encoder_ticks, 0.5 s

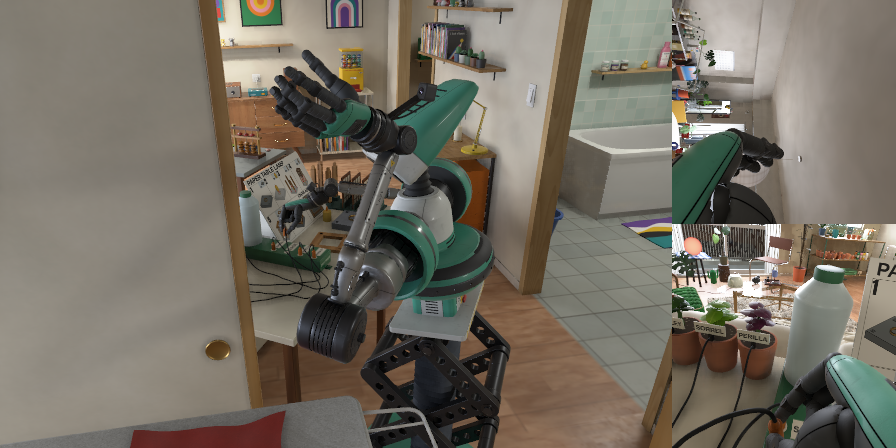R joints 35 61 -28 102 67 -44 39, 589 -260 139, 17 51 -84, 99 -11 13, 2, tips 15 34 124, 17 57 124, 6 45 63, -10 43 56, -22 42 51. L joints 45 89 59 132 26 -101 139, 107 465 801, 66 25 71, 24 -96 11, 96, tips 15 12 123, 21 -106 124, 4 -106 125, -13 -107 122, -28 -104 102. Torso joints 238. Base. Camera -237 1106 891, 38 -82 -42, -91 -41 -3
2449,2738,1728,3204,2805,1545,2493,2,15,34,124,17,57,124,6,45,63,-10,43,56,-22,42,51,2566,3063,2718,3554,2348,904,3625,96,15,12,123,21,-106,124,4,-106,125,-13,-107,122,-28,-104,102,238,0,0,2048

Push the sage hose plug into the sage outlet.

2390,2738,1742,3159,2837,1575,2553,0,17,45,120,18,47,120,6,45,63,-10,43,56,-22,42,51,2566,3063,2719,3554,2348,903,3625,96,15,12,123,21,-106,124,4,-106,125,-13,-107,122,-28,-104,102,238,0,0,2048
